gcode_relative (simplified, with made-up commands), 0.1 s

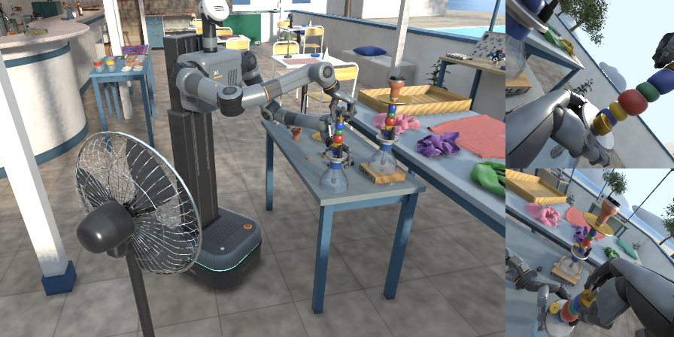R 656 71 1020, -5 4 -100, 75 66 -1, 32, tips 16 21 123, 26 69 125, 6 70 124, -13 40 64. L 648 81 843, 6 -99 -9, -99 -7 11, 80, tips 19 -1 126, 29 -105 124, 6 -88 125, -17 -97 121. Base. Camera 1143 -1258 1492, -51 73 -45, 83 56 -1

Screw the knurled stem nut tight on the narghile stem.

T1 G91 G1 X0.0 Y0.0 Z0.0 A0.0 B0.0 C0.0 S24.4
T1 M100 (index) 0.1 -1.2 -0.4
T1 M100 (middle) 0.0 -1.6 -0.1
T2 G91 G1 X0.0 Y0.0 Z0.0 A0.0 B0.0 C0.0 S64.7
